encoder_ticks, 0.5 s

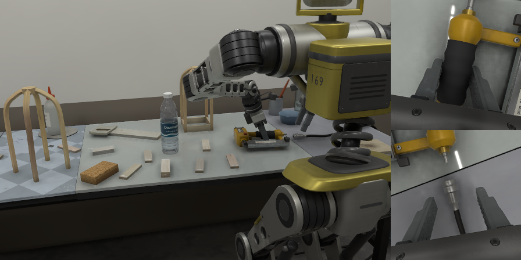R joints 73 56 -98 103 80 -53 -31, 445 -207 57, 16 28 -95, 97 -21 10, 55. L joints 63 9 -87 67 -102 59 132, 476 -67 21, 2 -39 -92, -97 22 -11, 37. Torso joints 305. Base. Camera -802 590 539, 91 -27 -33, -29 -96 -2
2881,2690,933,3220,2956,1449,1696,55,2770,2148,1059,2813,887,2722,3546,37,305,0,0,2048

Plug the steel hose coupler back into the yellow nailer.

2858,2686,927,3208,2939,1473,1690,55,2770,2147,1059,2810,890,2724,3544,0,305,0,0,2048
